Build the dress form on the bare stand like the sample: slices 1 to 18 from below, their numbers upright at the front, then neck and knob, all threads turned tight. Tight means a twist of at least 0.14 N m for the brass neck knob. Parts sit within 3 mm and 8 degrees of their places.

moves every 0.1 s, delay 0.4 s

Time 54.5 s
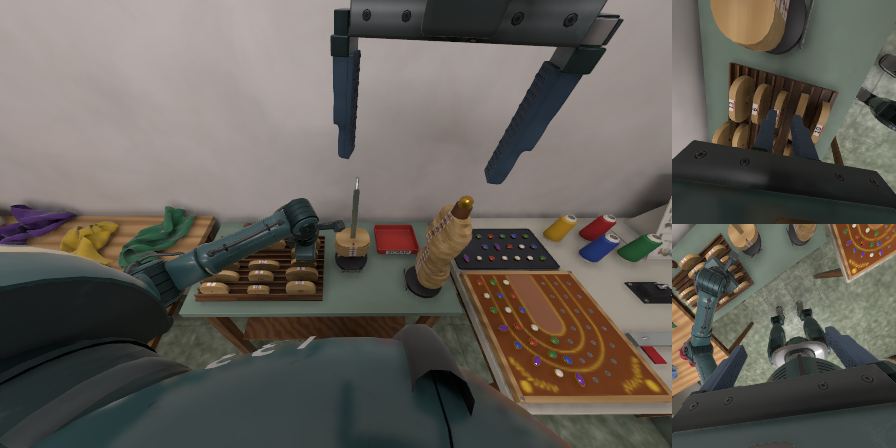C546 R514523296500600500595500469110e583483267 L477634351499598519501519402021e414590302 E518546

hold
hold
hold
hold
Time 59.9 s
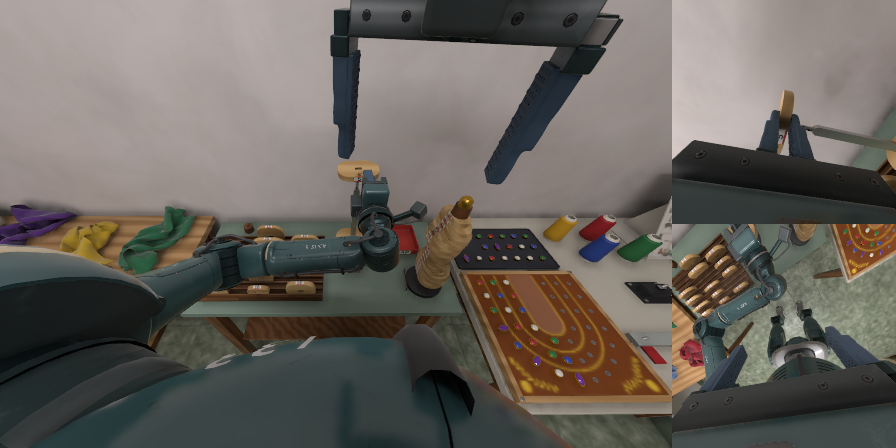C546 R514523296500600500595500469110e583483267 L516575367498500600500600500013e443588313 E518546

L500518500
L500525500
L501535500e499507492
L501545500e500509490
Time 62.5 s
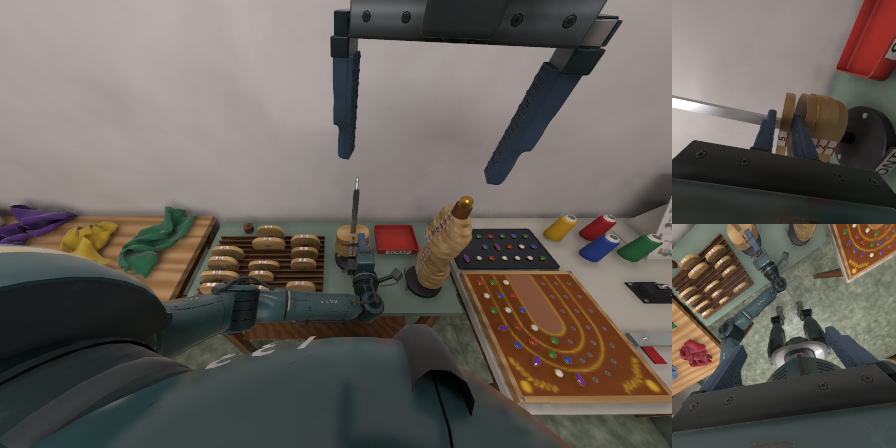C546 R514523296500600500595500469110e583483267 L516631367498500600500600500022e450601298 E518546

L490498482485500500500
L482500492476500500500
L478499498471500500500
L470500499467500500500
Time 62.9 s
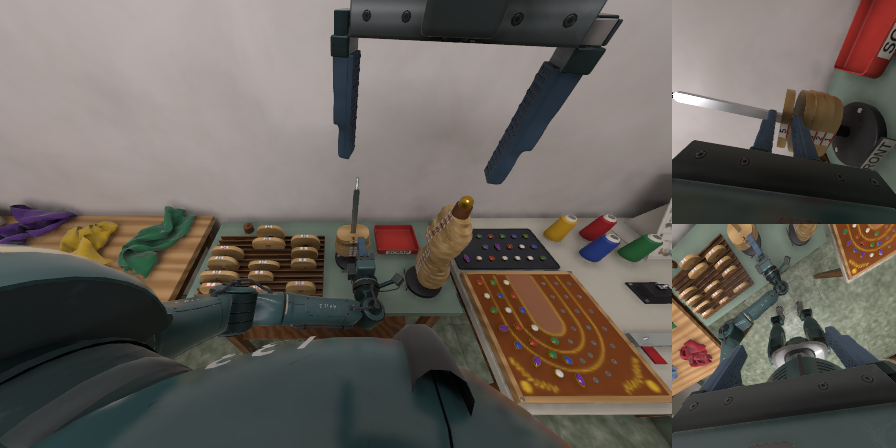C546 R514523296500600500595500469110e583483267 L515630360497504600500600496021e447602297 E518546

L459501500466500500500e459484509
L453503502466500500500e457479511
L451505504465500500500
L457507507464500500500
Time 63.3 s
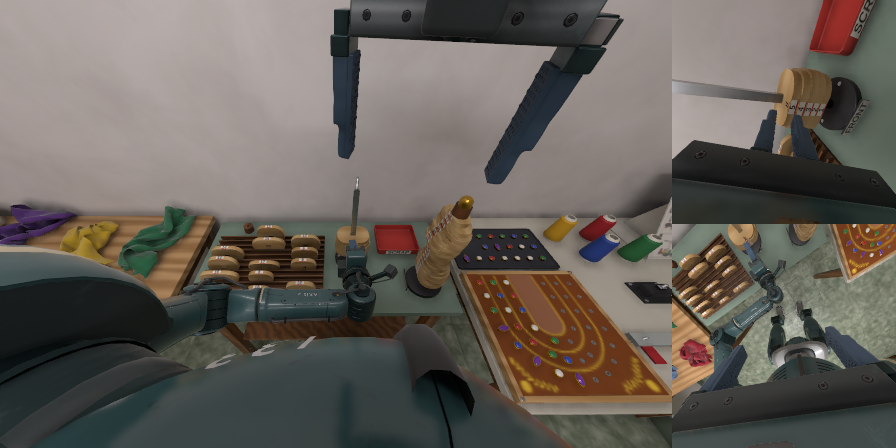C546 R514523296500600500595500469110e583483267 L507630358498539592501592461021e437601297 E518546

L467507513465500500500
L475508517466500500500
L481508519468500500500
L487510516473500500500
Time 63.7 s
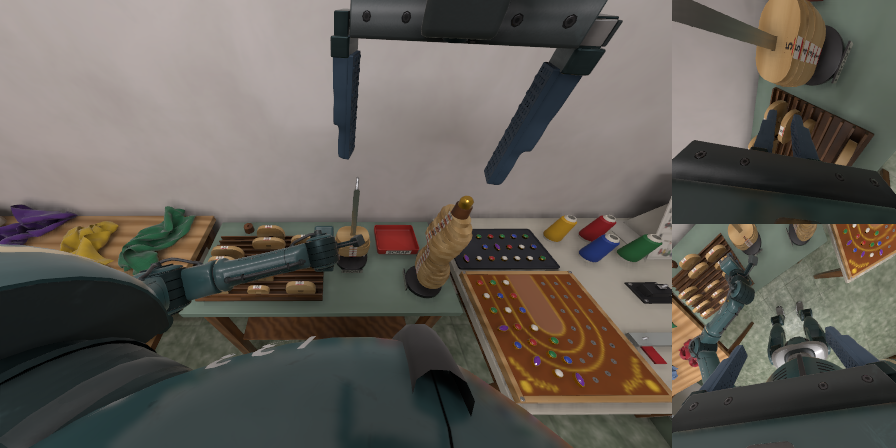C546 R514523296500600500595500469110e583483267 L485631359498584554501555416021e416590303 E518546

L491516512480500500500
L495518506489500500500
L498513502496500500500
L500508500
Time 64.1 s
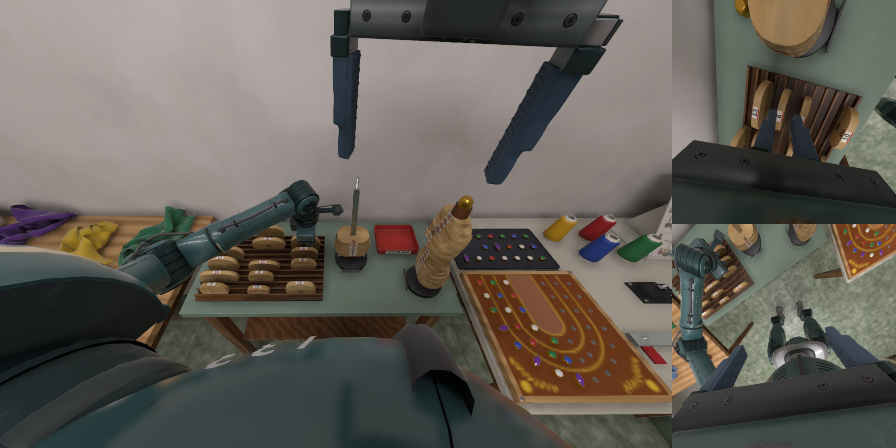C546 R514523296500600500595500469110e583483267 L477634366499599515501515401021e418585309 E518546

hold
hold
hold
L499500500
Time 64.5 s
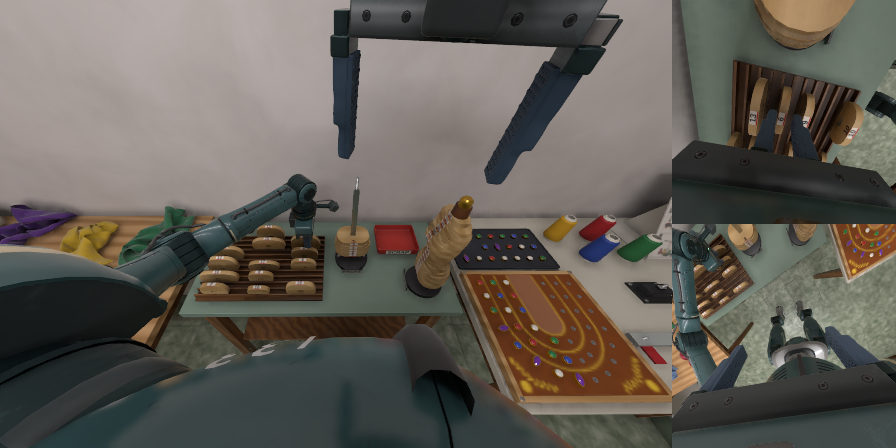C546 R514523296500600500595500469110e583483267 L475640369500600500501500400021e424584313 E518546

hold
hold
hold
L500513500
L500524500
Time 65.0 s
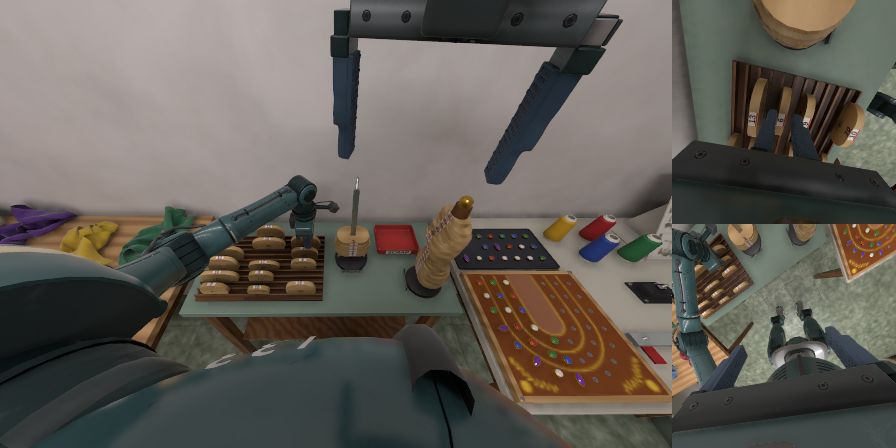C546 R514523296500600500595500469110e583483267 L475641368500600500501500400021e425584313 E518546

L500525500
L500517501
L501509500
hold
L500500500
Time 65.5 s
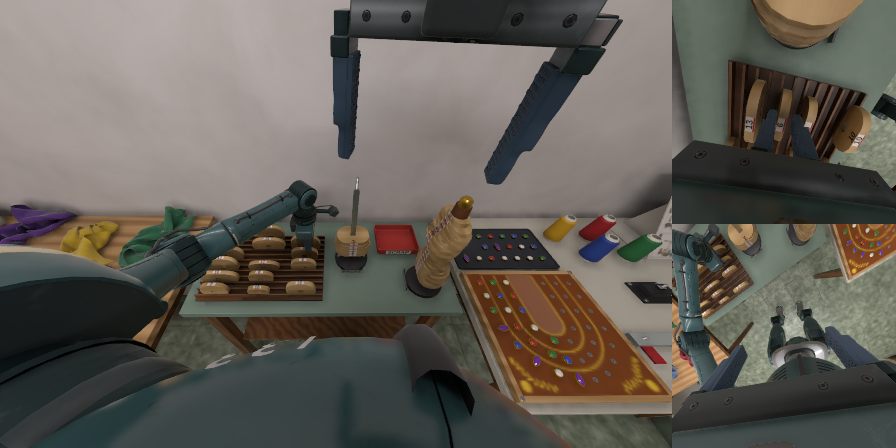C546 R514523296500600500595500469110e583483267 L475646368499600500501500400021e426585312 E518546

hold
L499500500500500499487
hold
L500500500500500500500
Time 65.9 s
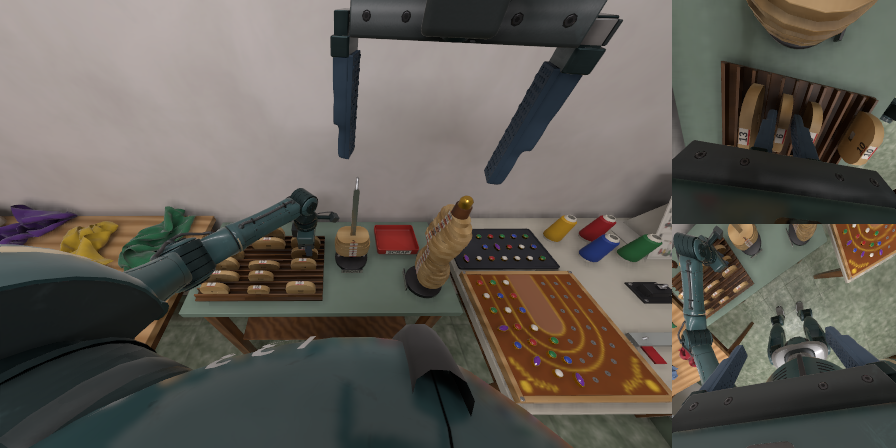C546 R514523296500600500595500469110e583483267 L475651369500600500501500400021e427586312 E518546

hold
hold
L500500500500500500495
hold
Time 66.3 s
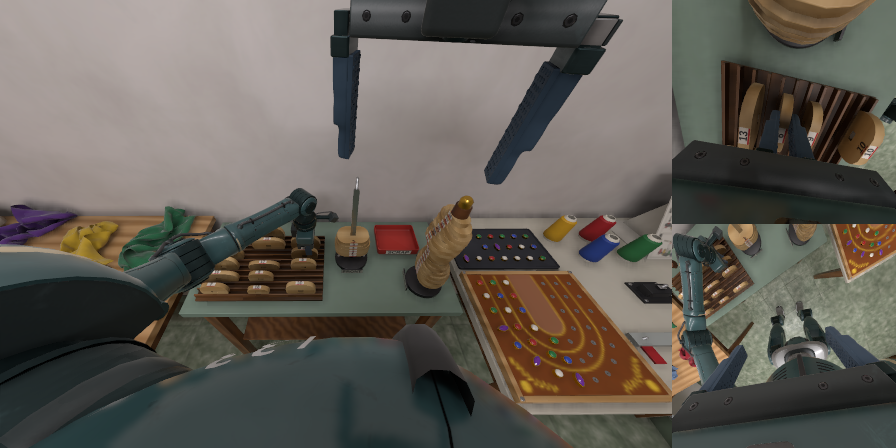C546 R514523296500600500595500469110e583483267 L475651369500600500501500400013e427587312 E518546

hold
L500497500
L500483500501500500500
L500467501503500500500
L501451503508500500500
L502442503514500499500
L505444502521502494500
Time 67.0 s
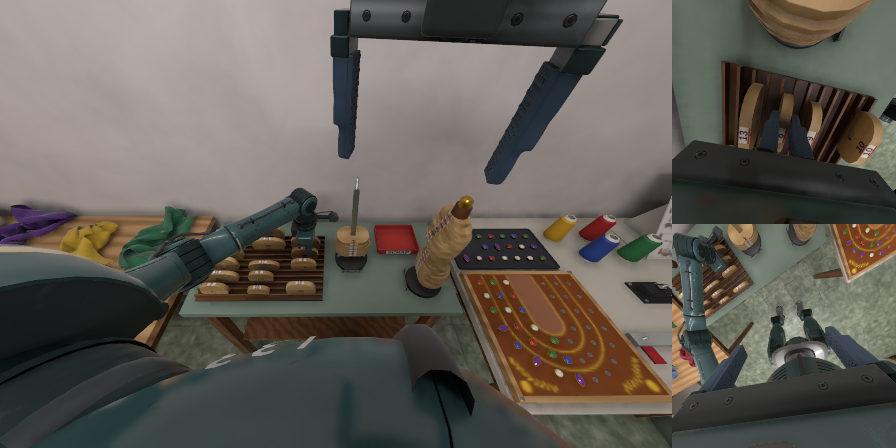C546 R514523296500600500595500469110e583483267 L475648368500600501501501400013e426586312 E518546

L509451500525505490500
L512454499528507487500
L514453498530507487500
L515451497532504490500
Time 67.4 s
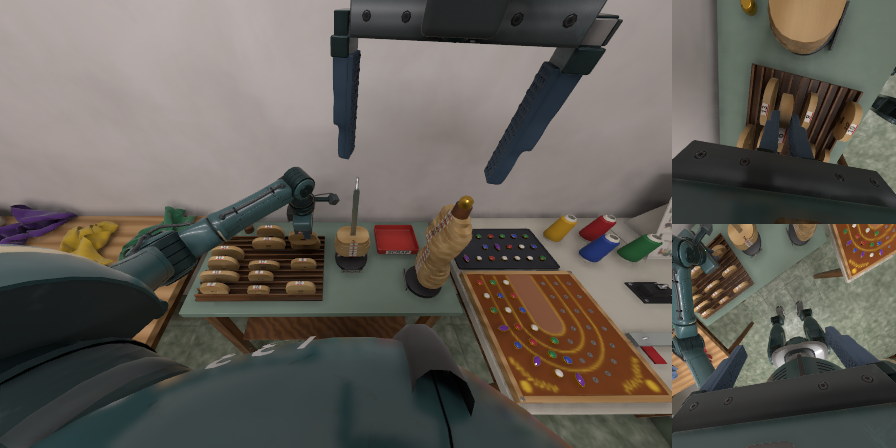C546 R514523296500600500595500469110e583483267 L476625370504597522500522402013e416582311 E518546

L514448496534500494500
L512448495533495500500
L509449496532490504500
L508452496530487506500
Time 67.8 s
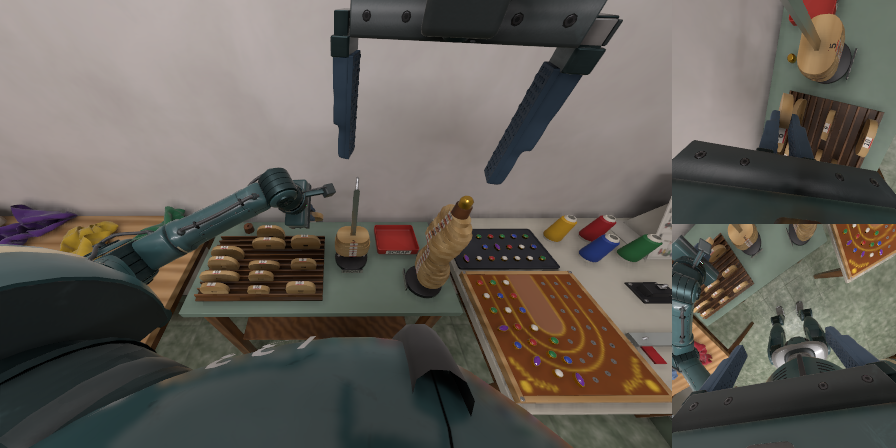C546 R514523296500600500595500469110e583483267 L482604369522576562500563422013e404580304 E518546

L510458496527487506500
L523469498523489505500
L537481501519493503500
L544491502515497502500
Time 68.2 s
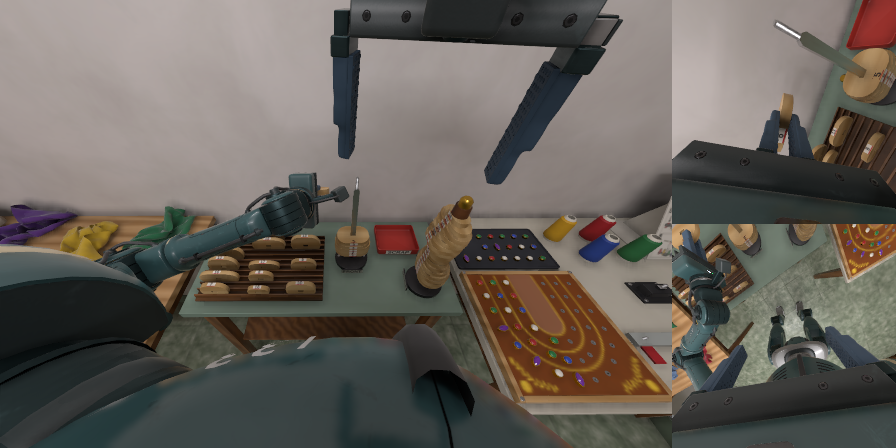C546 R514523296500600500595500469110e583483267 L486582367510539592503592461013e411585305 E518546

L544498503511499501500e540504507
L540501503508500500500e535501505
L535502502507501500500e530501503
L523504501504501500500
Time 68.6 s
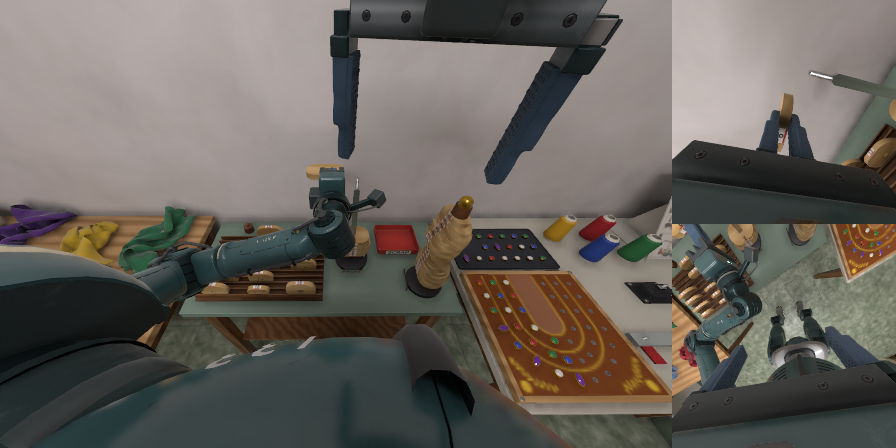C546 R514523296500600500595500469110e583483267 L498573367497513599501599487013e426589309 E518546

L511504501502501500500
L503502501
L500501500500500500500
hold
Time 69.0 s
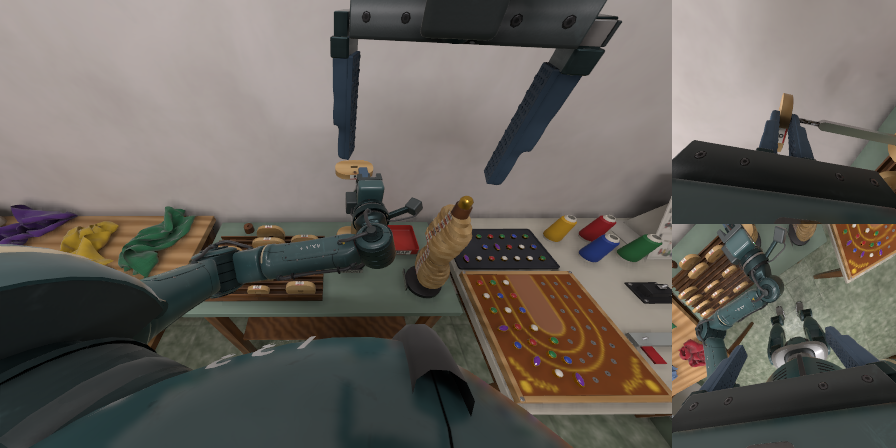C546 R514523296500600500595500469110e583483267 L515574368497501600500600499013e443591311 E518546

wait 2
L499503499
L499506498
L499509499
L499511500
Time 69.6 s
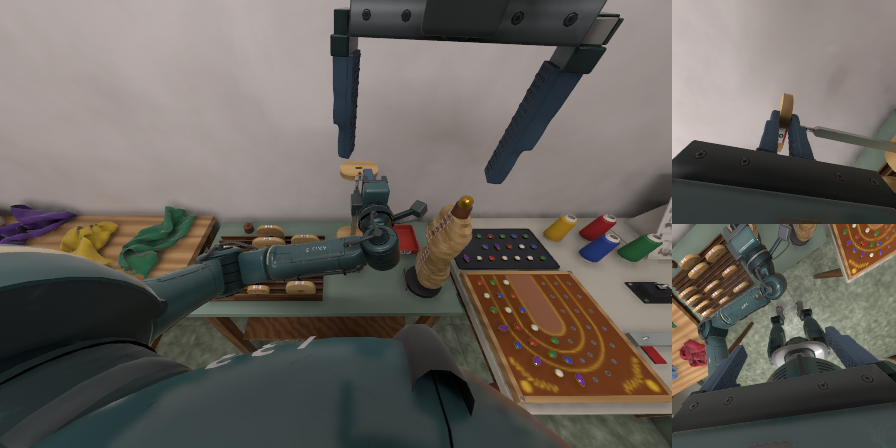C546 R514523296500600500595500469110e583482267 L516574368497500600500600500013e444591311 E518546

L500516500
L501522500
L501532500
L500541500
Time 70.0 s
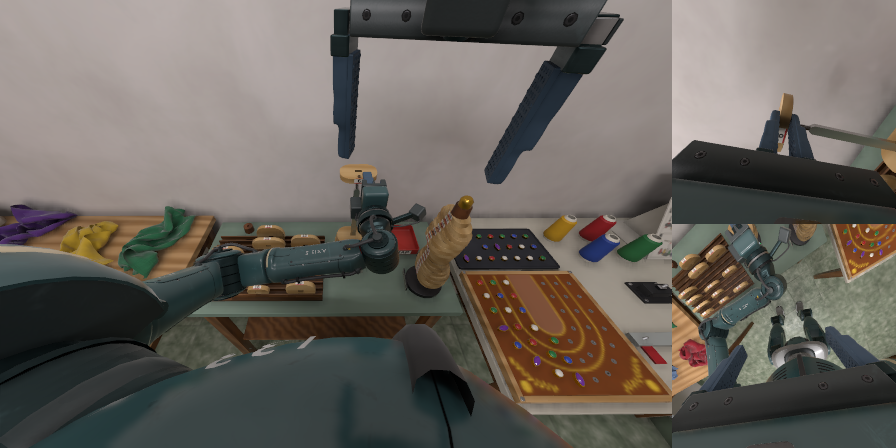C546 R514523296500600500595500469110e583482267 L515577367497500600500600500013e443592309 E518546

L500547500e499508490
L500549500e502507490
L501549500e505508489
L501549499e507509489
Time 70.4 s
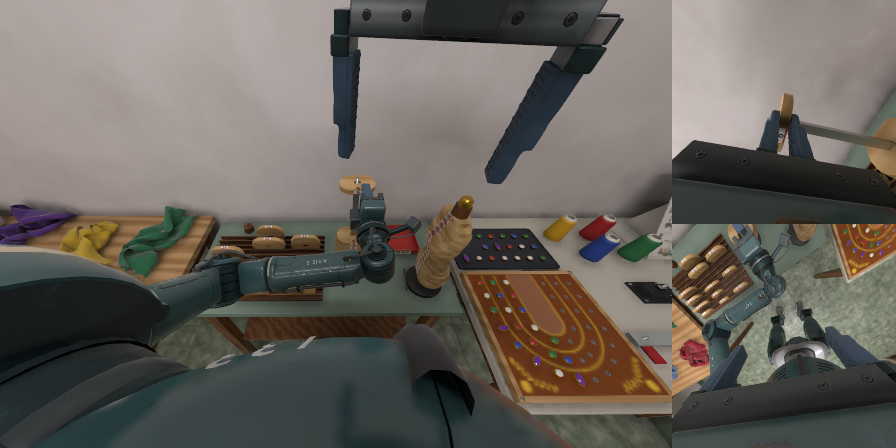C546 R514523296500600500595500469110e583482267 L515587368497500600500600500013e443594307 E518546

L501545499e508508490
L501539500e509506491
L501529500e508504493
L501519499e506502496
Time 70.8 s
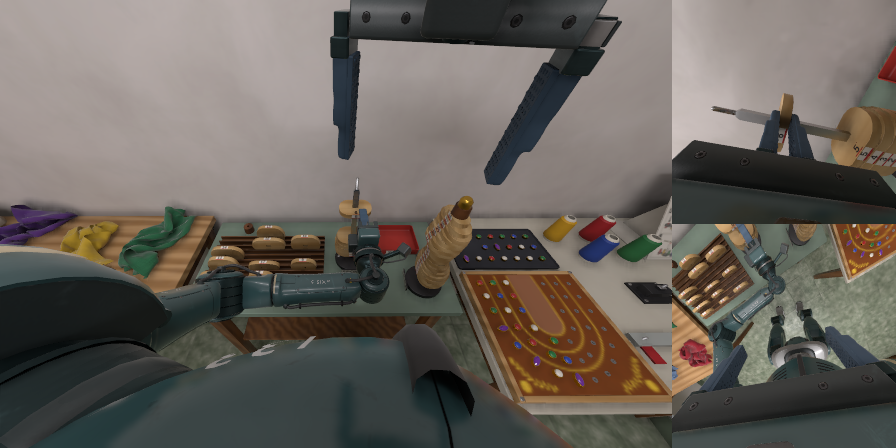C546 R514523296500600500595500469110e583483267 L515611368497499600500600501013e445599301 E518546

L501509499e503501498
hold
hold
hold
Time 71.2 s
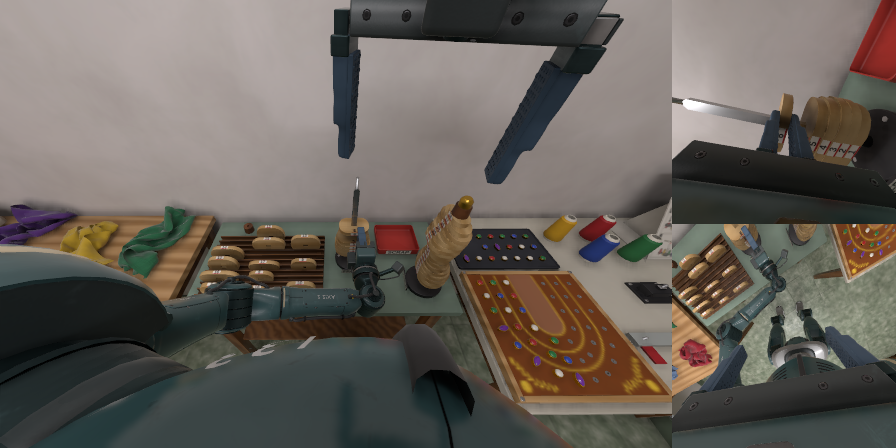C546 R514523296500600500595500469110e583482267 L515626368497499600500600501013e448601298 E518546

hold
L501500500500501500510
L501500500500501500508
hold
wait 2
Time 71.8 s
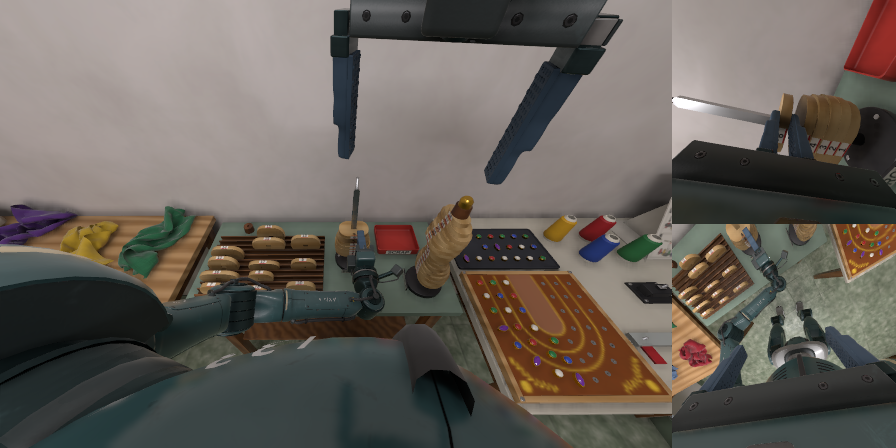C546 R514523296500600500595500469110e583483267 L515628368497500600500600500013e449601297 E518546

hold
L499499492
L499499478499500500500
L496500474493500500500
L490502483484499500500
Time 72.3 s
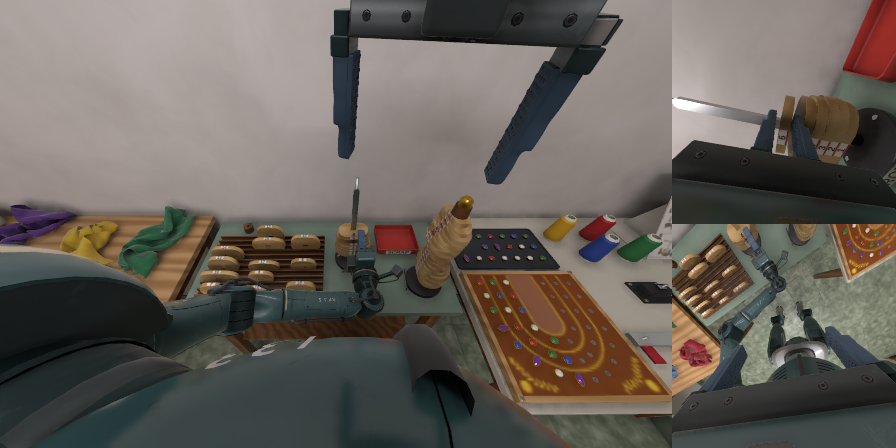C546 R514523296500600500595500469110e583483267 L515628367498500600500600500022e448601298 E518546

L483504493477499500500
L477505497472500500500
L465505497470501500500e461490505
L450503495471500499500e449484505
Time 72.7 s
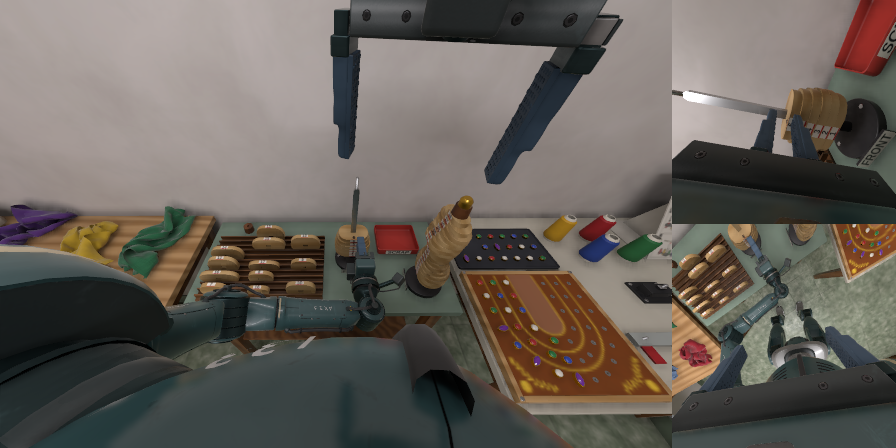C546 R514523296500600500595500469110e583483267 L514628359497508600500600492021e445603295 E518546

L439503493473500499500
L435504491476500500500
L436505489478500500500
L436506486478500500500
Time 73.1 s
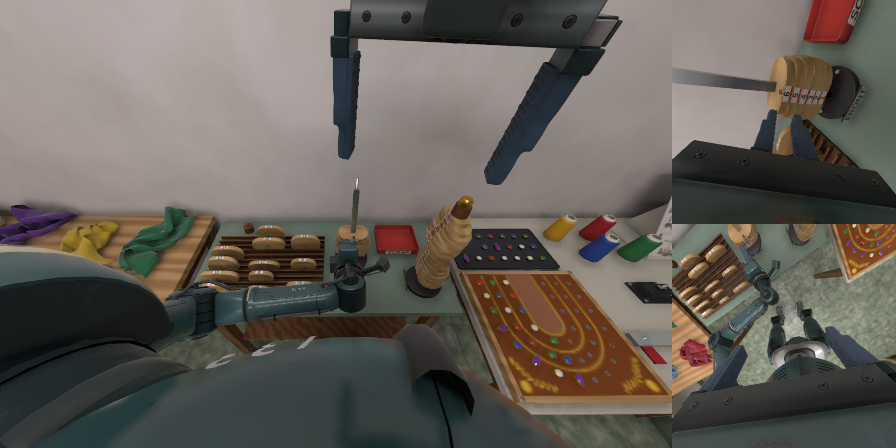C546 R514524296500600500595501469110e583483267 L498630357498553585501585447021e425599296 E518546

L436506485479500500500
L435507484479500500500
L435507483479500500500
L436506483479500501500
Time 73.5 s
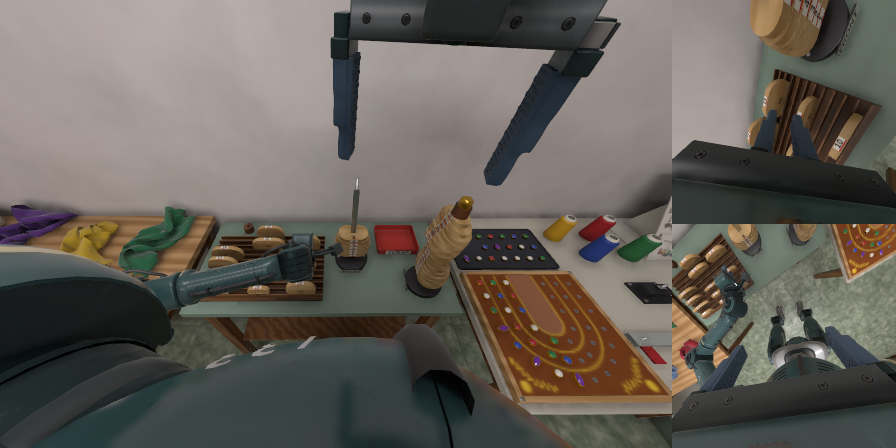C546 R514524296500600500595501469110e583483267 L470631352499579562501562422021e400586293 E518546

L436506483479500501500
L436505482479499500500
L439506483480499500500
L445510485482500500500
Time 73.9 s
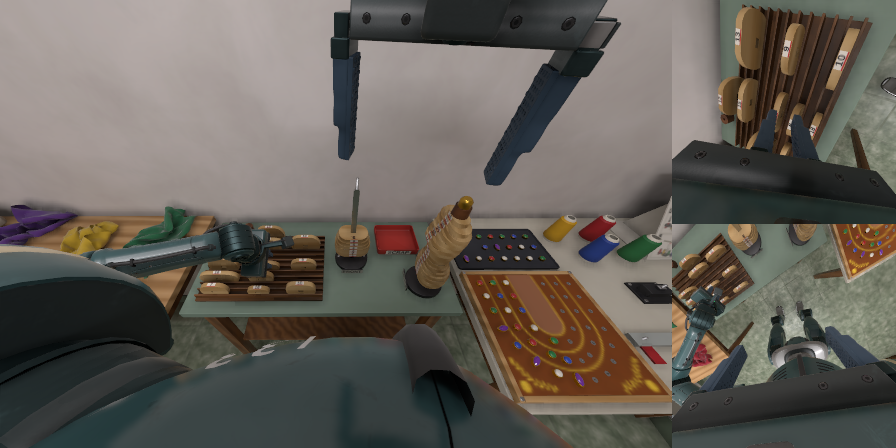C546 R514524296500600500595500469110e583483267 L441633345499594535500535406021e380563288 E518546

L459518488486500500500
L479526493493500500500
L494525497497500500500
L499516499
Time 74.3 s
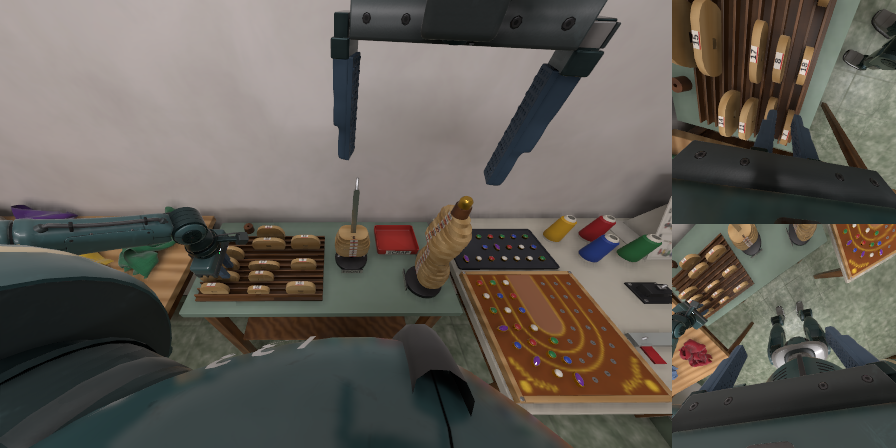C546 R514524296500600500595500469110e583483267 L418636339499599510501510401021e374546285 E518546

L500508500
hold
hold
hold
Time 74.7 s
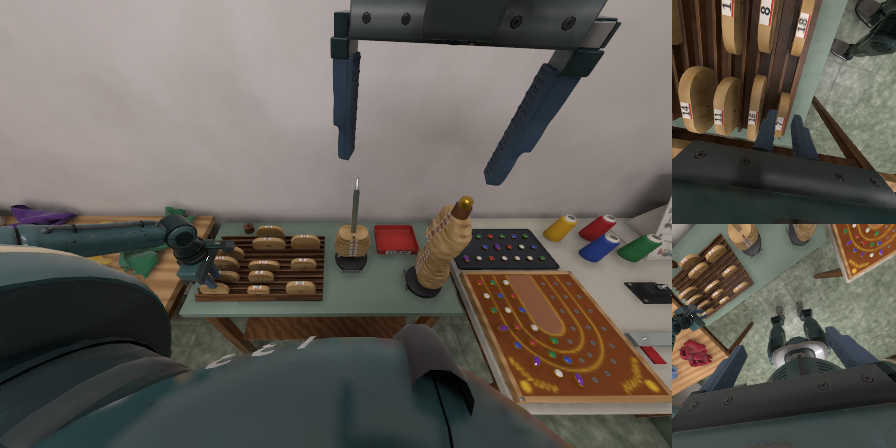C546 R514524296500600500595500469110e583483267 L410646336500600500501500400021e375549285 E518546

hold
L500500500
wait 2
L500508500
L499516501
L500515501
L500510501
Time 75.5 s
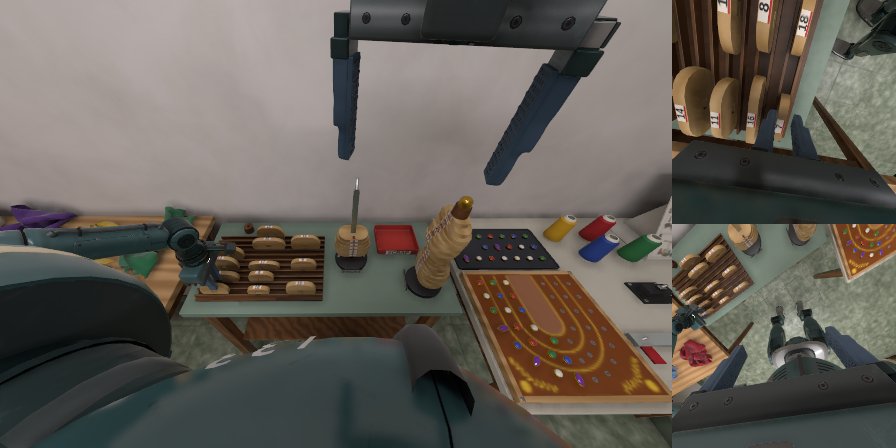C546 R514524296500600500595500469110e583483267 L410646336500600500501500400021e375550285 E518546

L500505500
hold
hold
hold
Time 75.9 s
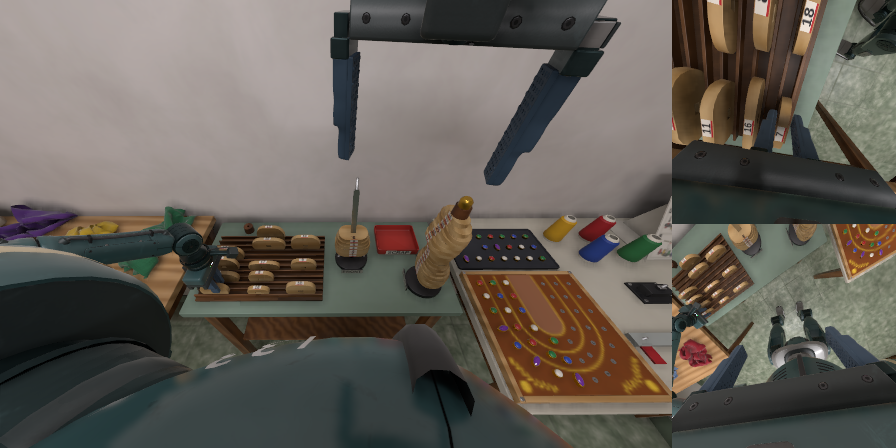C546 R514524296500600500595500469110e583483267 L409652336500600500501500400021e376555285 E518546

L500500500500500500487
hold
hold
hold
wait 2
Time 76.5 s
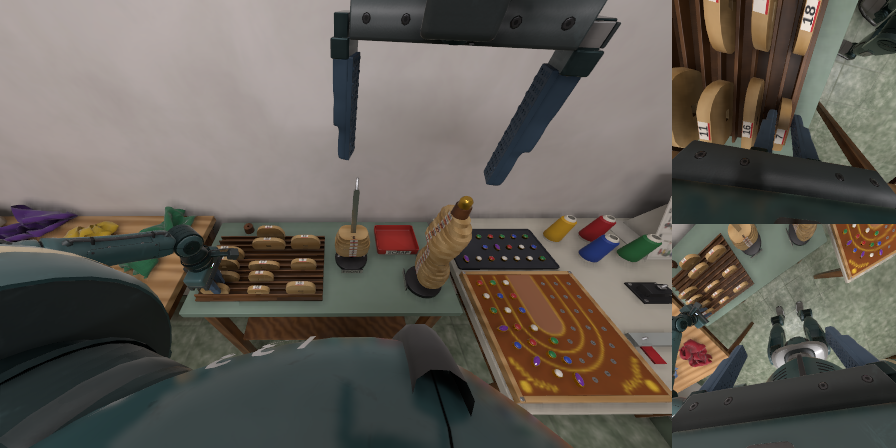C546 R514524296500600500595500469110e583483267 L409653336500600500501500400021e376555285 E518546

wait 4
L500491500501500500500
L500476500502500500500
L500460502505500500500
L501448504510500499500
L510445509515500500500
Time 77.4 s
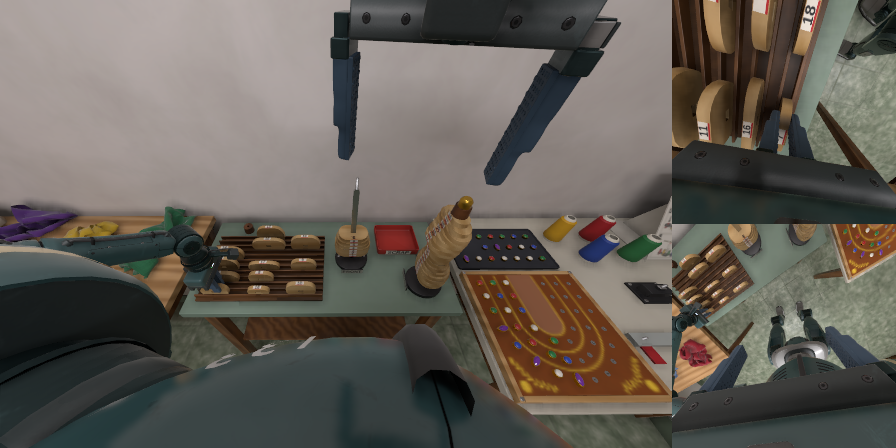C546 R514524296500600500595500469110e583483267 L409652336500600500501500400013e376553285 E518546

L526451518519500500500
L539458527522500500500
L546463531523500500500
L549466532523500500500
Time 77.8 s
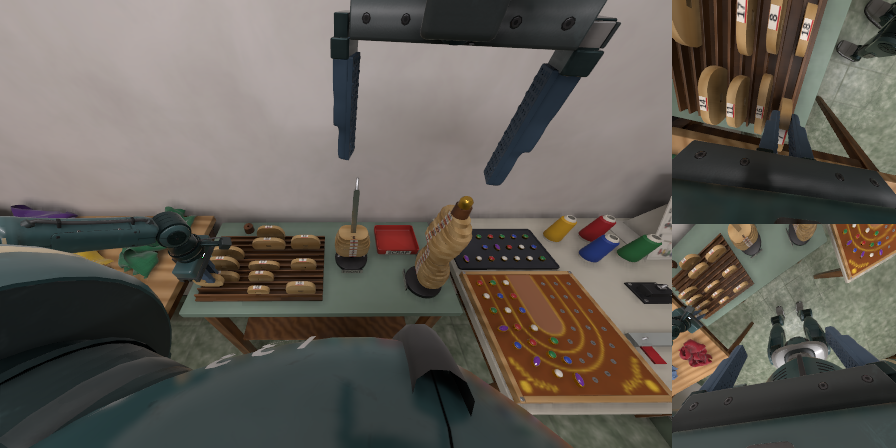C546 R514524296500600500595500469110e583483267 L410633338500599512501512401013e373532283 E518546

L550466531523499500500
L550465528524499500500
L551463525525500500500e524558520
L552462520524500500500
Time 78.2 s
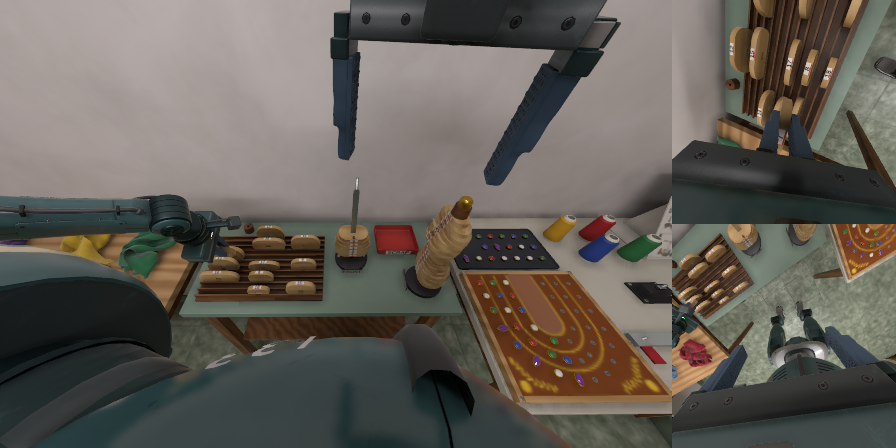C546 R514524296500600500595500469110e583483267 L427615349499590543500543410013e373539284 E518546

L552461516524500500500
L553461511524500500500
L553460507524500500500
L553461505524500500500
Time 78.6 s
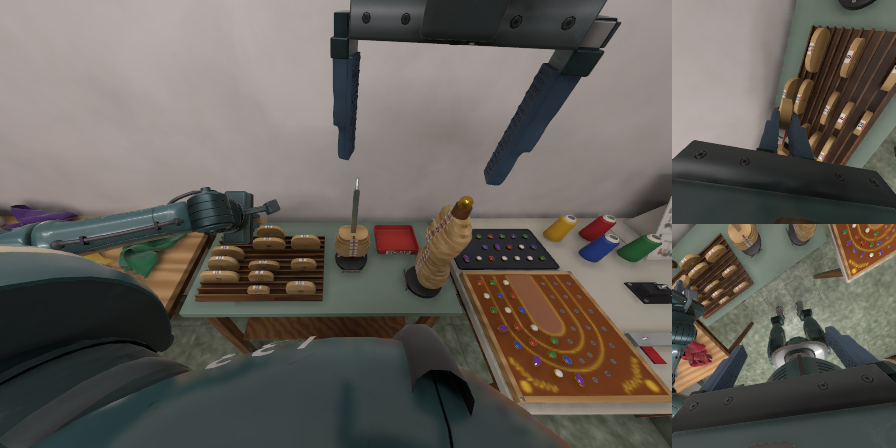C546 R514524296500600500595500469110e583483267 L450600361498569572501572431013e384565293 E518546

L553465504523500500500
L552473503520500500500e552516520
L550484503516500500500e548511516
L548493504512500500500e545508511
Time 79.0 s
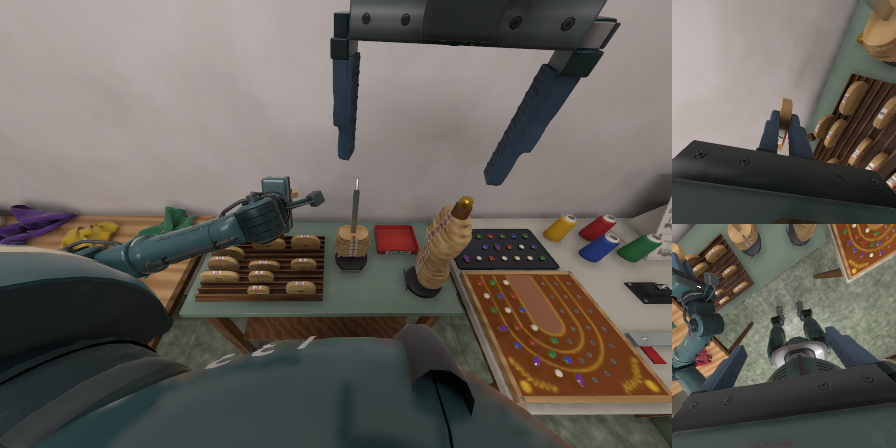C546 R514524296500600500595500469110e583483267 L473583365498540592501592460013e406582304 E518546

L545499504510500500500
L541501503508501500500
L537502502507501501500
L527503501505500500500
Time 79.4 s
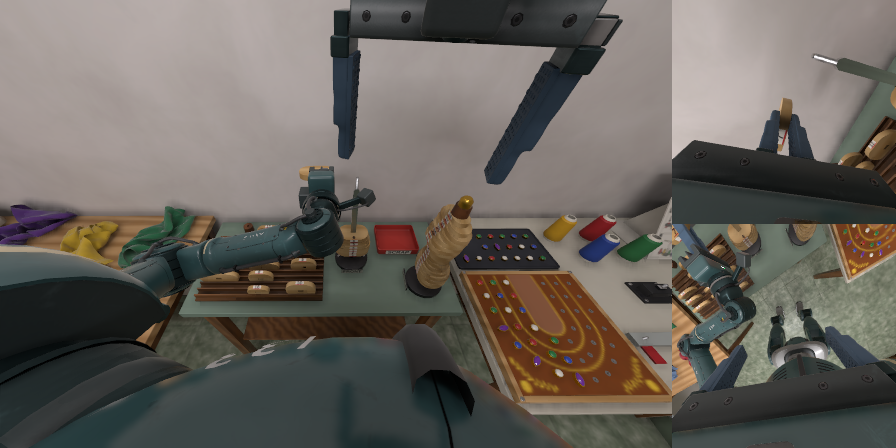C546 R514523296500600500595500469110e583482267 L493573366497516599501599484013e423587310 E518546

L515504501503500500500
L506504501
hold
hold
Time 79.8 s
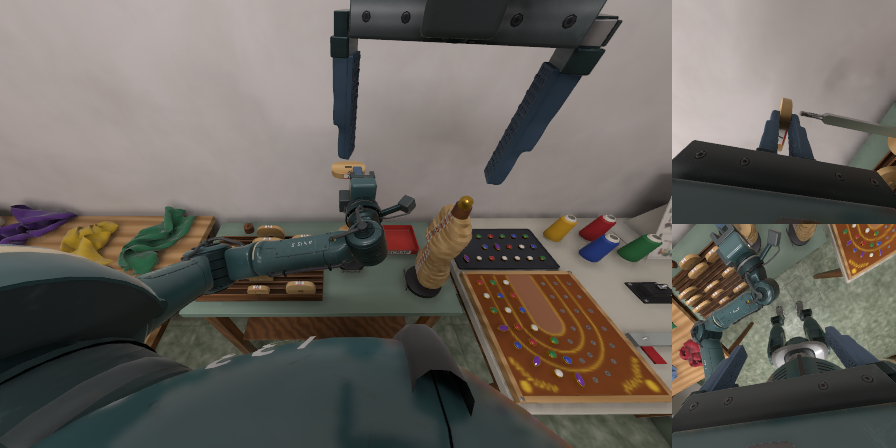C546 R514523296500600500595500469110e583483267 L513573368497502600500600498013e443590312 E518546

hold
hold
hold
L500502500
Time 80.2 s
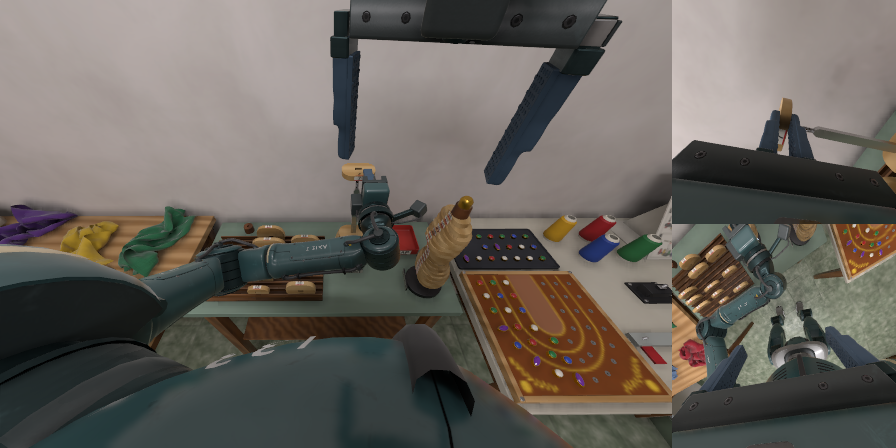C546 R514523296500600500595500469110e583483267 L516575368497500600500600500013e444590311 E518546

L500505500
L500509500
L500512500
L500520500
L501529500
L501540500e497508492
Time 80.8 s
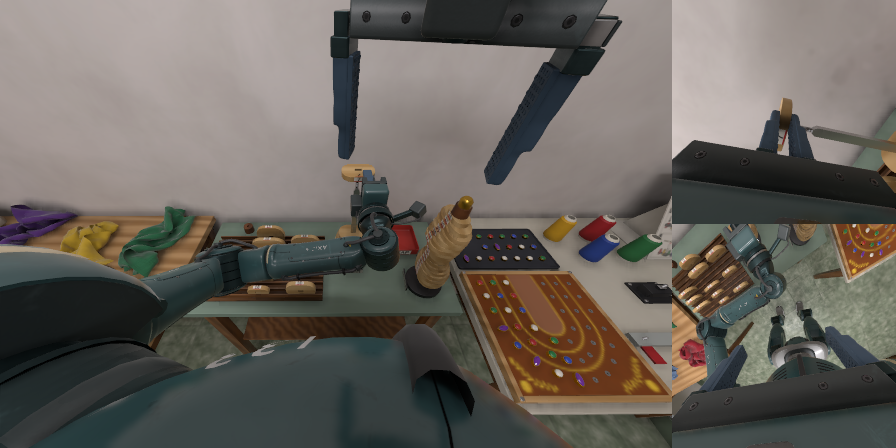C546 R514523296500600500595500469110e583483267 L516576368497500600500600500013e444590311 E518546

L501549499e498509490
L500553500e501510488
L500554500
L501551500
